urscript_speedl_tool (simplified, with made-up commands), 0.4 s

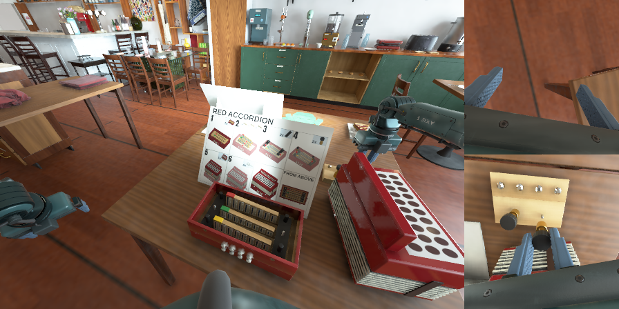R 463 406 466, 0 100 0, 100 0 -10, 24. L -481 443 267, -33 87 36, 74 1 67, 107. Base. Head -4 38. Camera 522, 0 62 79, 100 0 0

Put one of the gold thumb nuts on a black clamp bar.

right: speedl(in_tool([-0.054, -0.018, -0.222, 0.00, 0.00, 0.00]), a=5)
right: rq_move(255)
left: speedl(in_tool([0.000, 0.000, 0.000, 0.00, 0.00, 0.00]), a=5)
left: rq_move(8)
set_base([0.000, 0.000, 0.000])
set_head([0.00, 0.00])
